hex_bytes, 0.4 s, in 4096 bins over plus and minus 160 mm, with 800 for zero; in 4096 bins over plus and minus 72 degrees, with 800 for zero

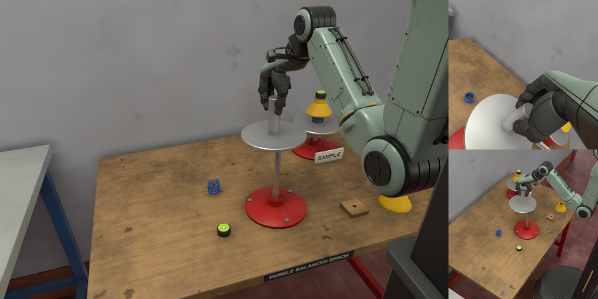R 126 351 828, 0 100 0, -37 0 93, 21, tips 19 34 148, 32 75 150, 6 75 150, -13 52 67. Base. Camera 669, -2 51 86, 100 4 0

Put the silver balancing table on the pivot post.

800800800800800800F14800800800800800800800800800800800800515800800
